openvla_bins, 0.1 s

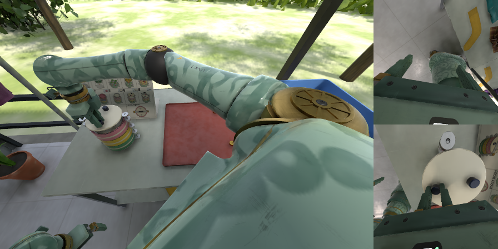R -353 -11 503, 0 63 77, -15 -77 63, 21. L -357 429 447, 0 62 78, 65 -60 47, 110. Base. Head -50 52. Camera 1386, 0 -62 -78

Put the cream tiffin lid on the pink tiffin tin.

128 130 130 128 128 128 29 128 128 128 128 128 128 255 128 128 128 128 128
